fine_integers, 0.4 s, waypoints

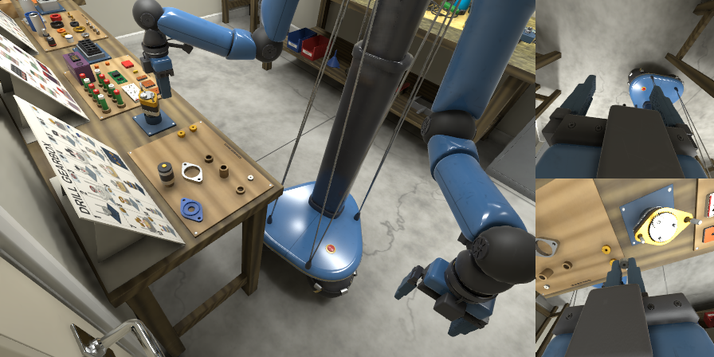R 368 -470 952, 1 0 -100, -34 -94 -1, 14. L 477 404 924, 0 0 -100, 0 -100 0, 94. Base. Camera 832 242 1484, -56 -36 -75, -61 79 7
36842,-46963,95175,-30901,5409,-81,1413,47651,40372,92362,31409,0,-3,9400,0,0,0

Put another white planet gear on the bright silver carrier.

36753,-53448,96270,-29525,10768,-11,592,47648,40357,92370,31416,0,-4,9400,-4,-4,-1
